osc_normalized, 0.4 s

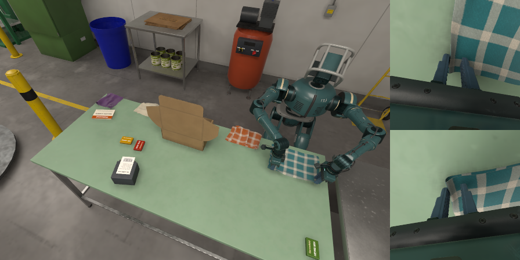R 593 -152 846, 1 9 -100, -100 0 -1, 23. L 592 101 845, 0 -14 -99, -100 1 0, 22. Base. Camera 1364 -392 1857, -64 -22 -74, -36 93 2

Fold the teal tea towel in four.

[0.045, 0.001, 0.083, 0.001, -0.050, 0.000, 0.19, 0.061, 0.002, 0.078, 0.001, -0.044, 0.000, 0.19, 0.000, 0.000, 0.000]
